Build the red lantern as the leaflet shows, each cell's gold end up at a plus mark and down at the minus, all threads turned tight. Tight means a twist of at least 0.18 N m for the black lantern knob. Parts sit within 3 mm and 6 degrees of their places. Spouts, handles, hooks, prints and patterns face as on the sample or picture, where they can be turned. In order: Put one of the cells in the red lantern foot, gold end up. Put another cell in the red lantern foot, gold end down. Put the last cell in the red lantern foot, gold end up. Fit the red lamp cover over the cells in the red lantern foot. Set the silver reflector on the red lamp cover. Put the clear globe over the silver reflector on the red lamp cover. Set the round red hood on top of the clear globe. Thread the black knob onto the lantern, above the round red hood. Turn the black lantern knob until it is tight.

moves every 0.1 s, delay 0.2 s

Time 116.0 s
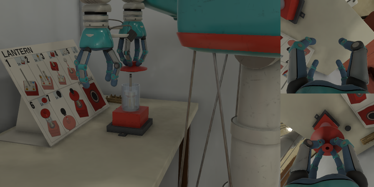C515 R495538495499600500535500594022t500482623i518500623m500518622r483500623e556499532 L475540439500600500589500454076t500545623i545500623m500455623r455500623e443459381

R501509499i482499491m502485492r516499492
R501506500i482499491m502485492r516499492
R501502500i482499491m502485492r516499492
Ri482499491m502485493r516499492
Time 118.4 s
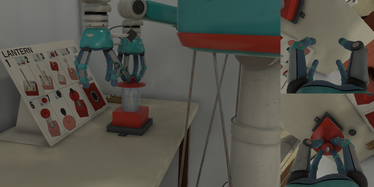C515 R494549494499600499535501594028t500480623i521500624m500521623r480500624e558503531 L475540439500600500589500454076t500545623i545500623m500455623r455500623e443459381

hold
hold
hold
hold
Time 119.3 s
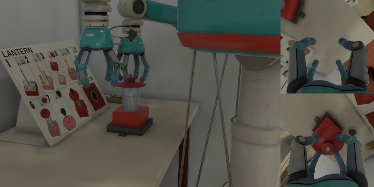C515 R494548494499600499535501594056t500465623i535500623m500535623r465500623e557503531 L475540439500600500589500454076t500545623i545500623m500455623r455500623e443459381

R499482505500478500500e496483509
R498487507501471500500
R498492508501468500500
R497493508500467500500
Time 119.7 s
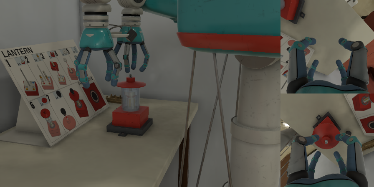C515 R494539495499600499512501599056t500465623i535500623m500535623r465500624e555496534 L475540439500600500589500454076t500545623i545500623m500455623r455500623e443459381

R497493508500466500500
R498493509501466501500
R498492508501466501500
R498492508500466500500
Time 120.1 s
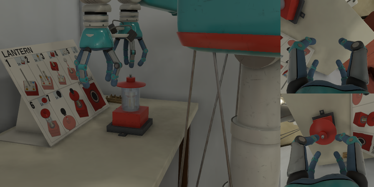C515 R492537499499600499463501593056t500465623i535500623m500535623r465500623e555491537 L475540439500600500589500454076t500545623i545500623m500455623r455500623e443459381

R498493508500466500500
R497493508501466500500
R497492508501466500500
R498492508500466500500
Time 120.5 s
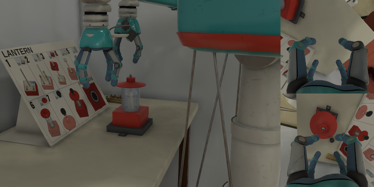C515 R491534503499600499423500564056t500465623i535500623m500535623r465500623e554486539 L475540439500600500589500454076t500545623i545500623m500455623r455500623e443459381

R498493508500466501500
R498494508501466501500
R498496508501466500500
R498500508500466500500
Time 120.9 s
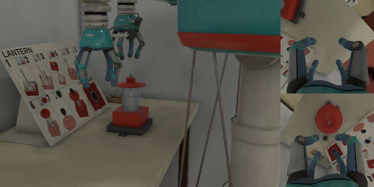C515 R490531507499600499402499519056t500465623i535500623m500535623r465500623e554482541 L475540439500600500589500454076t500545623i545500623m500455623r455500623e443459381

R497506509500466500500
R498512508501466500500
R498515507501466500500
R498518507500466500500
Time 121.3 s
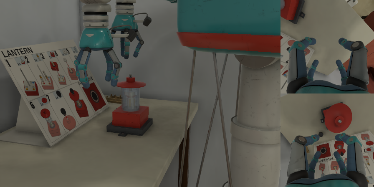C515 R488533510500600499405499469056t500465623i535500623m500535623r465500623e554481541 L475540439500600500589500454076t500545623i545500623m500455623r455500623e443459381

R498520508500467501500e501503500
R498521508500466501500
R498520509501466500500
R498520508501466500500
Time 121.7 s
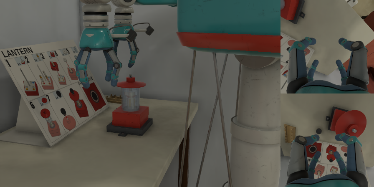C515 R487542514499600499431499428056t500465623i535500623m500535623r465500623e555483541 L475540439500600500589500454076t500545623i545500623m500455623r455500623e443459381

R498520508501466500500
R498520508500466500500
R498520508500465500500
R498520508500466500500
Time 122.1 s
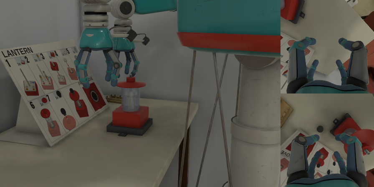C515 R486550517500600500468500405056t500465623i535500623m500535623r465500623e554485540 L475540439500600500589500454076t500545623i545500623m500455623r455500623e443459381

R498520507501466501500
R498520507501466501500
R498521508501466500500
R498522508500467500500
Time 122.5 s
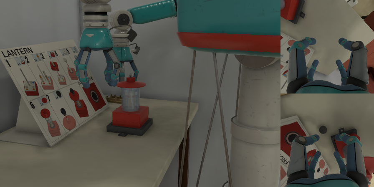C515 R485560521500600500525500403056t500465623i535500623m500535623r465500623e553489536 L475540439500600500589500454076t500545623i545500623m500455623r455500623e443459381

R499523506500474500500
R500524503501485500500
R501519501
R501509499
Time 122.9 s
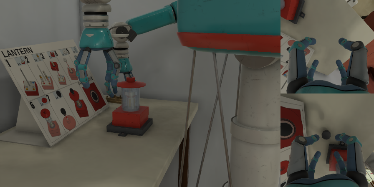C515 R484571524500600500562500422056t500465623i535500623m500535623r465500623e551494531 L475540439500600500589500454076t500545623i545500623m500455623r455500623e443459381

hold
hold
hold
R499505501t500505500i494500499m500496500r506500499
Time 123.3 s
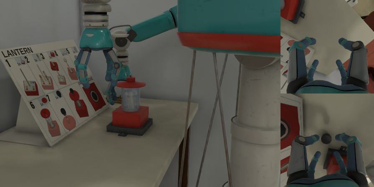C515 R484575524500600500564500423056t500465623i535500623m500535623r465500623e551495530 L475540439500600500589500454076t500545623i545500623m500455623r455500623e443459381

R498511502
R499515501i495500500m500495500r505500500
R500516500t500504500i496500500m500496500r504500500
R501514500t500504500i496500500m500496500r504500500
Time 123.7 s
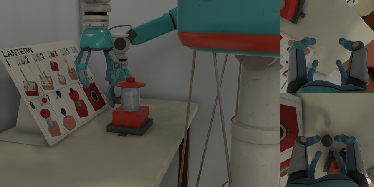C515 R483579525500600500563500423048t500470623i530500623m500531623r470500623e550497526 L475540439500600500589500454076t500545623i545500623m500455623r455500623e443459381

R500509500t500504500i495500500m500496500r505500500
R500504499t500504500i496500500m500496500r505500500
R501501499t500504500i496500500m500496500r504500500
R501499500t500504500i495500500m500496500r505500500
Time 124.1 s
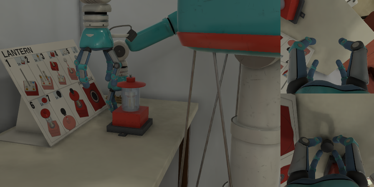C515 R483584525500600500563500423039t500474623i526500623m500527623r475500623e548500521 L475540439500600500589500454076t500545623i545500623m500455623r455500623e443459381

Rt500504500m500496500r505500500
Rt500504500i496500500m500496500r505500500
Rt500504500i499500500m500496500r500500499
Rt500501500i498500499m500499500r502500499
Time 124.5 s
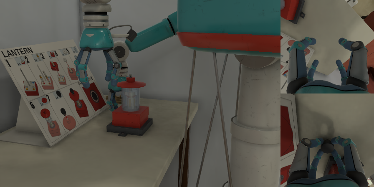C515 R483584525500600500563500423031t500479623i522500624m500523623r478500624e548500521 L475540439500600500589500454076t500545623i545500623m500455623r455500623e443459381

Rt500506497i490500496m500492496r510500496
R501497499t500511494i483500492m500484492r518500492
R500488499500499500500t500514493i480500490m500481490r521500490
R501476499m500482491
R503462496500495500500m500482492e508480532
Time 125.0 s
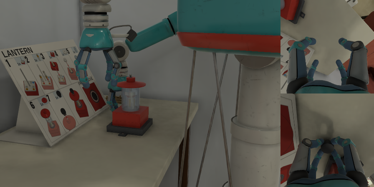C515 R483583525500600500564500423028t500480622i521500623m500521622r480500623e549499522 L475540439500600500589500454076t500545623i545500623m500455623r455500623e443459381

R505452493499491500500e509473535 Le500497502
R508448489499488500500
R509447487500486500500
R509447486500484500500
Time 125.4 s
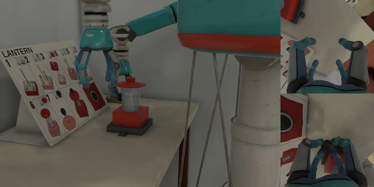C515 R485564522500600500572500431028t500480623i521500622m500521622r480500623e553489536 L475540439500600500589500454076t500545623i545500623m500455623r455500623e443459381

R508448486499484500500
R508448486499484500500
R509448485500483499500
R512450482500479499500
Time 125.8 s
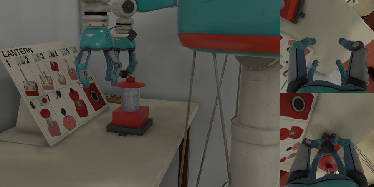C515 R488542517499600500586501450028t500480623i521500622m500521622r480500623e555478544 L475540439500600500589500454076t500545623i545500623m500455623r455500623e443459381

R514456479500475500500e501474506
R516474475500471500500
R517494473500468500500
R518516472500468499500
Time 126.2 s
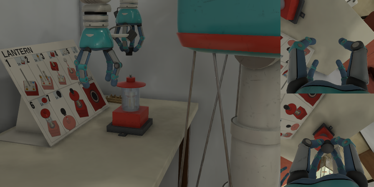C515 R494525508499600500599501484028t500480623i521500622m500521622r480500623e556467546 L475540439500600500589500454076t500545623i545500623m500455623r455500623e443458381

R518528473499469500500
R515528478499474500500
R511520484500481500500
R506510491500490500500
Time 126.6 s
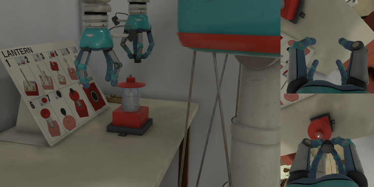C515 R501535498500600500596500528028t500480623i521500622m500521622r480500623e555473545 L475540439500600500589500454076t500545623i545500623m500455623r455500623e443459381

hold
hold
hold
R493499498
R485499496
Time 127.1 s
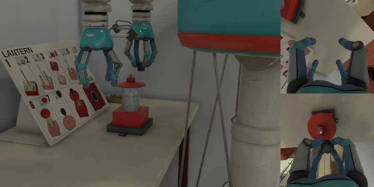C515 R502538495500600500593500537028t500480623i521500622m500521622r480500623e555475544 L475540439500600500589500454076t500545623i545500623m500455623r455500623e443459381

R481499496
R482501496
R489503497
R497505499
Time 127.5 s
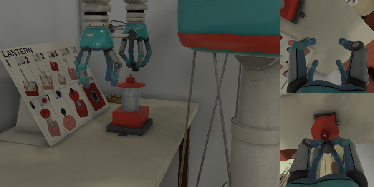C515 R496538494500600500593500537028t500480623i521500622m500521622r480500623e551475540 L475540439500600500589500454076t500545623i545500623m500455623r455500623e443458381

R501505500
R501505500
hold
hold
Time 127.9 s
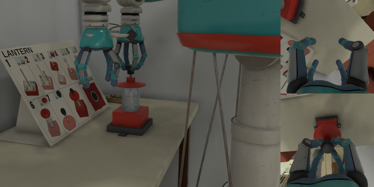C515 R494540494500600500593500537028t500480623i521500622m500521622r480500623e550476539 L475540439500600500589500454076t500545623i545500623m500455623r455500623e443459381

hold
R501499499500505500500
R501500499500511500500
R500501499500520500500
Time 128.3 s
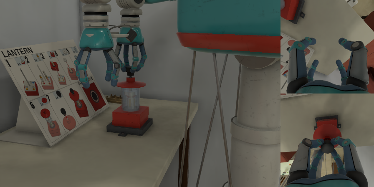C515 R494541494500600500593500536028t500480623i521500622m500521622r480500623e550477539 L475540439500600500589500454076t500545623i545500623m500455623r455500623e443459381

R500500500500530500500
R501500500500542500500
R501500500500552500500e501504500
R501500500500557500500
